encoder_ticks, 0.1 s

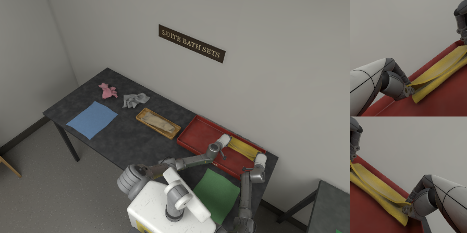R joints 31 13 -19 61 -15 -17 40, 844 -208 46, 58 8 -81, 80 11 58, 0, tips 17 40 134, 18 58 136, 7 48 71, -11 45 63. L joints 41 5 -39 46 -49 -25 87, 844 15 45, 58 -8 -81, -80 12 -59, 0, tips 18 -45 134, 18 -60 137, 7 -48 71, -11 -45 63. Torso joints 781. Base. Camera -192 -110 1433, 56 32 -77, 55 -83 6
2400,2198,1830,2742,1879,1858,2498,0,17,40,134,18,58,136,7,48,71,-11,45,63,2519,2108,1603,2568,1492,1767,3042,0,18,-45,134,18,-60,137,7,-48,71,-11,-45,63,781,0,0,2048

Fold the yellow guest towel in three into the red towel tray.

2398,2201,1826,2752,1882,1851,2498,18,15,27,134,16,76,136,7,48,78,-11,44,69,2516,2110,1602,2581,1506,1760,3027,18,15,-26,134,16,-75,135,7,-47,77,-11,-44,69,781,0,0,2048
